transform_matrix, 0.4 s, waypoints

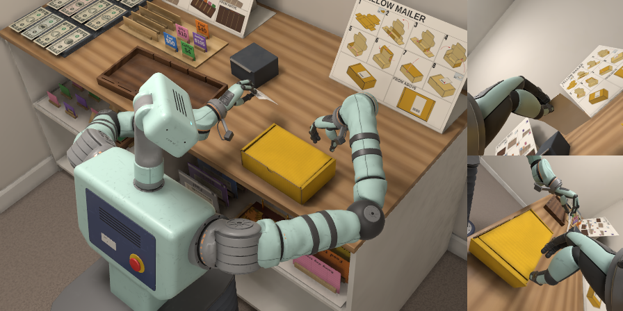R 573 -121 937, 0 0 -100, 5 100 0, 41, tips 13 13 104, 18 66 105, 4 66 105. L 597 149 961, 85 -8 -53, -52 5 -85, 0, tips 13 -36 103, 17 -44 105, 4 -46 104. Base. Camera -467 -837 2230, 48 49 -72, 65 -75 -8
right matrix: -0.999 0.053 -0.001 0.573 0.053 0.999 0.002 -0.121 0.001 0.002 -1.000 0.937; gripper: 0.041; thumb: 0.013 0.013 0.104; index: 0.018 0.066 0.105; middle: 0.004 0.066 0.105
left matrix: -0.093 -0.523 0.847 0.597 -0.996 0.051 -0.078 0.149 -0.002 -0.851 -0.525 0.961; gripper: 0.000; thumb: 0.013 -0.036 0.103; index: 0.017 -0.044 0.105; middle: 0.004 -0.046 0.104
base: 0.000 0.000 0.000

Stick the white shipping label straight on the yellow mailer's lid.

right matrix: -0.999 0.053 -0.001 0.573 0.053 0.999 0.003 -0.122 0.001 0.003 -1.000 0.937; thumb: 0.013 0.013 0.105; index: 0.017 0.066 0.105
left matrix: -0.077 -0.498 0.864 0.556 -0.997 0.039 -0.067 0.057 0.000 -0.866 -0.499 0.962; thumb: 0.014 -0.045 0.100; index: 0.016 -0.035 0.101; middle: 0.004 -0.044 0.103
